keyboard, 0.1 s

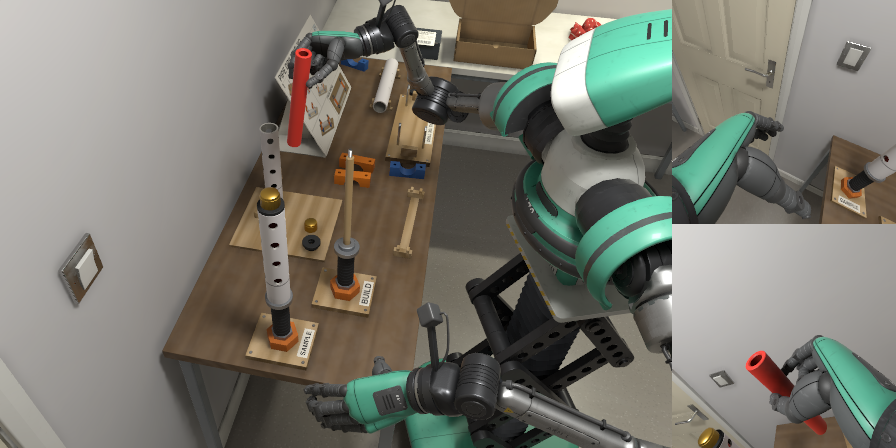R -57 561 964, -51 44 -74, -86 -16 49, 13, tips 15 27 124, 16 65 125, 7 45 63, -10 43 56, -22 42 51. L 26 771 451, -33 70 64, 88 -2 47, 96, tips 15 12 123, 21 -106 124, 4 -106 125, -13 -107 122, -28 -104 102. Base. Camera 1114, 1 70 71, 100 -1 0

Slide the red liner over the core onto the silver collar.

R> d15 r18 s12 q6 l1 x13
